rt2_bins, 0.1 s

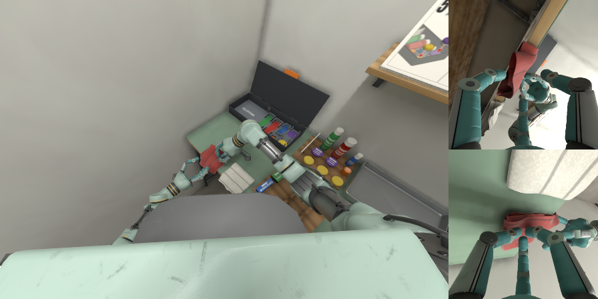R 500 -7 827, 7 50 -87, -47 78 41, 8, tips 0 -12 146, 10 6 147, -10 6 147. L 459 88 805, 66 -75 0, 66 58 49, 67, tips 0 42 147, 36 -21 147, -36 -21 147. Base. Head -3 56. Camera 96 -3 1492, 55 -3 -83, -5 -100 0

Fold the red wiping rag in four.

0 128 128 128 128 128 128 241 128 128 128 128 128 128 128 128 128 131 124 128 128 128 128 134 128 128 128 128 128 128 128 128 128 128 128 128 128 128
